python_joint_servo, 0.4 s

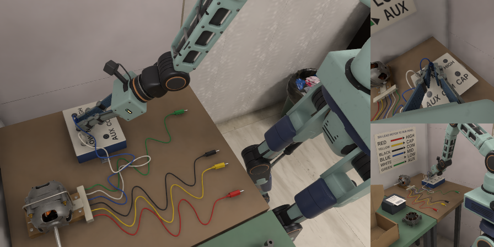R joints 7 58 -5 101 -7 -30 10, 716 -130 75, 77 -13 -63, -17 -98 -2, 12. Torso joints 407. Base. Camera 641 377 705, -22 -57 -79, -96 25 10
arm.servo_j([0.128, 1.013, -0.089, 1.761, -0.115, -0.526, 0.171])
arm.gripper.move(0.012)
torso.move(0.407)
base.move(0.000, 0.000, 0.000)

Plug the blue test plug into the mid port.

arm.servo_j([0.128, 1.049, -0.089, 1.742, -0.113, -0.531, 0.170])
arm.gripper.move(0.000)
